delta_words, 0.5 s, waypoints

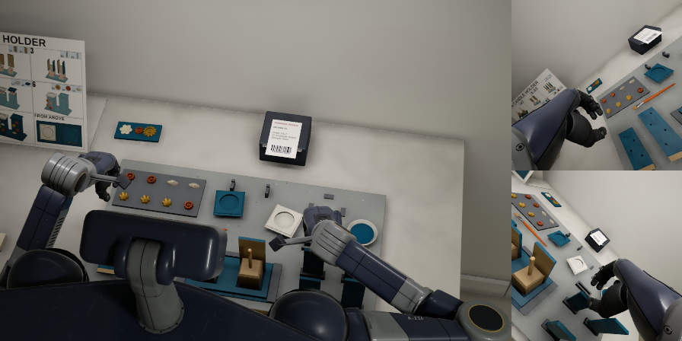R 97 1447 853, -1 100 6, -7 -6 100, 22, tips 15 28 124, 23 66 125, 6 65 125, -10 40 66, -22 39 59. L -345 1395 957, 1 100 -1, -18 0 -98, 22, tips 15 -28 125, 23 -65 125, 6 -65 125, -10 -40 67, -21 -39 60. Base. Camera 1621, -1 81 58, 100 2 0

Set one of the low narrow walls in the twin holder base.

R right 7 down 7 near 1 tipnear 3 cw 14 open 1t500500500i500500500m500500500r500500500l500500500 L right 0 open 1t500500500i500500500m500500500r500500499l501500499 B501500500
